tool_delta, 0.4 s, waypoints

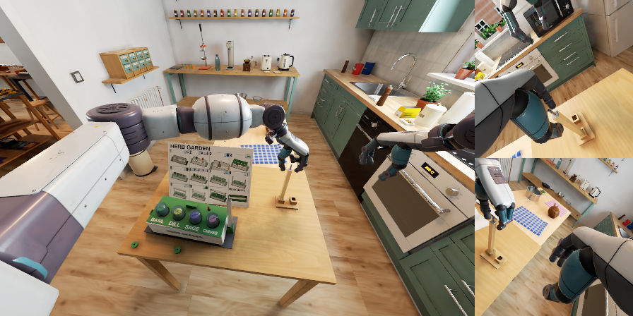R 463 369 383, 0 100 0, -7 0 100, 53, tips 21 21 154, 34 94 155, 9 94 155. L 224 466 480, 0 100 0, -99 0 12, 20, tips 21 -30 153, 23 -86 155, 9 -55 93. Base. Camera 714, 0 65 76, 100 0 0

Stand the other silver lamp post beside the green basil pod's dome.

R500500500500500500501t500499500m500500500 L500500507500500500499t500500500i500500500m500500500 B500500500
